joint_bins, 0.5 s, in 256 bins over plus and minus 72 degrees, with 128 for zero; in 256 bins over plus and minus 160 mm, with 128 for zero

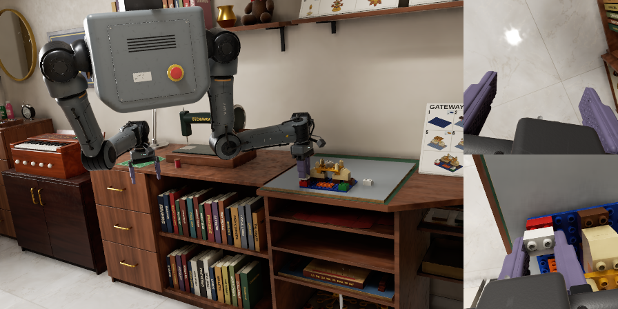R joints 11 -5 93 103 -57 -103 -72, 145 -578 827, 0 0 -100, 58 -81 0, 30. L joints 15 -9 -29 79 -6 -97 36, 463 -11 839, 0 0 -100, 0 -100 0, 94. Torso joints 507. Base. Camera -1371 257 1367, 91 -33 -25, -36 -93 -9

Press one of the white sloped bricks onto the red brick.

126 128 126 126 128 131 130 1 128 128 128 128 128 128 128 255 128 128 128 128
